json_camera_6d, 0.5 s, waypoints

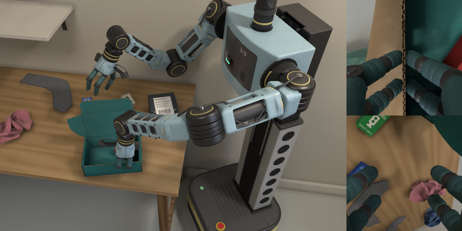R -289 -110 1243, -44 73 52, -40 36 -84, 55, tips 19 -35 131, 19 36 131, -19 36 131, -19 -35 131. L -183 179 1194, -16 70 69, -9 -71 70, 0, tips 19 6 131, 19 -8 131, -19 -7 131, -19 7 130. Base. Camera 1031, 0 -71 -71
{"right": {"position": [-0.289, -0.110, 1.243], "rotation": [0.806, 0.577, -0.131, -0.397, 0.364, -0.843], "gripper": 0.055, "thumb": [0.019, -0.035, 0.131], "index": [0.019, 0.036, 0.131], "middle": [-0.019, 0.036, 0.131], "ring": [-0.019, -0.035, 0.131]}, "left": {"position": [-0.183, 0.179, 1.194], "rotation": [-0.984, -0.051, -0.172, -0.086, -0.707, 0.701], "gripper": 0.000, "thumb": [0.019, 0.006, 0.131], "index": [0.019, -0.008, 0.131], "middle": [-0.019, -0.007, 0.131], "ring": [-0.019, 0.007, 0.130]}, "base": [0.000, 0.000, 0.000]}

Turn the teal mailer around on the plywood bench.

{"right": {"position": [-0.289, -0.110, 1.243], "rotation": [0.806, 0.577, -0.131, -0.397, 0.364, -0.843], "gripper": 0.055, "thumb": [0.019, -0.035, 0.131], "index": [0.019, 0.036, 0.132], "middle": [-0.019, 0.036, 0.132], "ring": [-0.019, -0.035, 0.132]}, "left": {"position": [-0.112, 0.152, 1.221], "rotation": [-0.714, 0.379, -0.589, -0.691, -0.514, 0.508], "gripper": 0.000, "thumb": [0.019, -0.004, 0.127], "index": [0.019, 0.005, 0.125], "middle": [-0.019, 0.008, 0.124], "ring": [-0.019, -0.004, 0.125]}, "base": [0.000, 0.000, 0.000]}
